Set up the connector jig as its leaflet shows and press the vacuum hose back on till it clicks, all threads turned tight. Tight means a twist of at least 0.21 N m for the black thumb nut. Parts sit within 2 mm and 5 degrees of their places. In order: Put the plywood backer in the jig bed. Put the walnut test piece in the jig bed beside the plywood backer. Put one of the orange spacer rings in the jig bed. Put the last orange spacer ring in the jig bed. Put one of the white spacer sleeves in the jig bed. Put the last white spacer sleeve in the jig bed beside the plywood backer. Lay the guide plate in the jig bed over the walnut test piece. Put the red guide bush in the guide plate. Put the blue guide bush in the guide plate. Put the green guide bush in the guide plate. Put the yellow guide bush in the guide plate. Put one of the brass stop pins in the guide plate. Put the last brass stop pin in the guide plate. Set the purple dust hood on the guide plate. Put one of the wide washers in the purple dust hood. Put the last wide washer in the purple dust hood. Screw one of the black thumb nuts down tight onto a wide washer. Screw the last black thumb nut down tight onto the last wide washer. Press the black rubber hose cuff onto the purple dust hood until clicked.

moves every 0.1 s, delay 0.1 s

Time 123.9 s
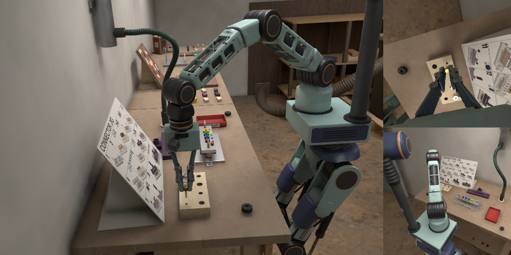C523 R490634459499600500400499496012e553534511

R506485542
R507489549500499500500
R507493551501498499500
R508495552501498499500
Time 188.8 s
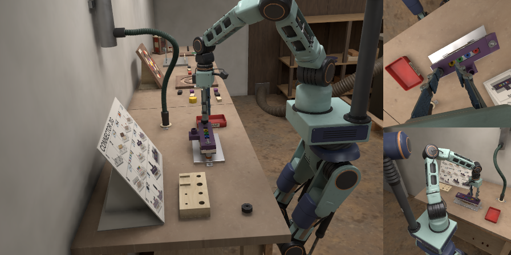C523 R511626574500600500487500401045e564517519

R511501459500463500500
R511502459500463500500
R511503458499463499500
R511503458499464499500
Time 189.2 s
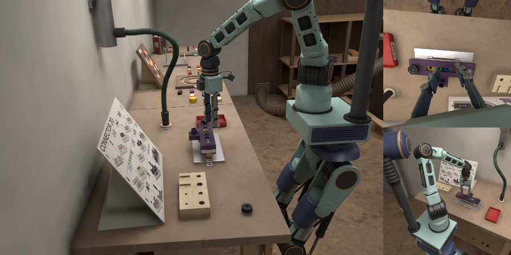C523 R515627555500600500543500410045e578510517

R510504458500463500500
R511504457500463500500
R511504458499463500500
R511505459499463500500
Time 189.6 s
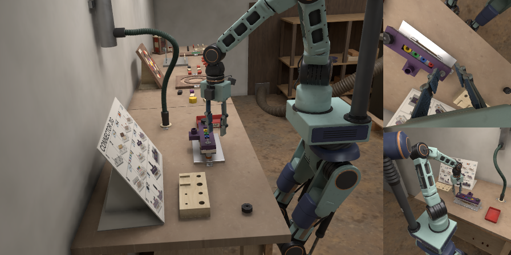C523 R519628539500600500581500441045e586506518

R511505458499463500500
R510505457500463500500
R511506458500463500500e506502495
R511506458499464500500e505503494
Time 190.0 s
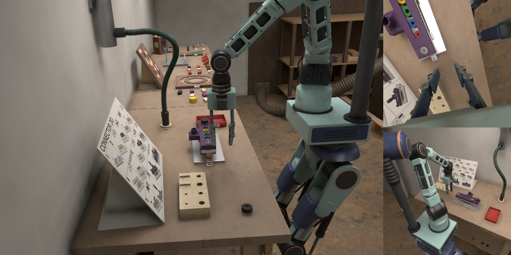C523 R523631518500600501600500502045e590505518

R510505459499464500500
R510506459499463500500
R510507457499462500500
R511507458500463500500
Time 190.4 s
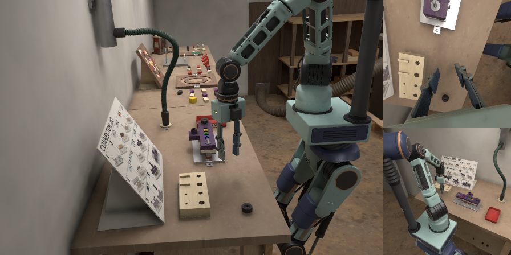C523 R526633502500600500587500549045e591506515

R511506457500463500500
R510507458499463500500
R510508459499464500500
R510508458499464500500
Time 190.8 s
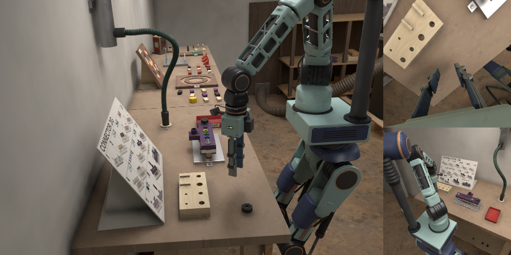C523 R530637480500600501540499592045e590509510

R510508458499464500500
R510510460499465500500e496513484
R509511464499468500500
R507511473499477500500
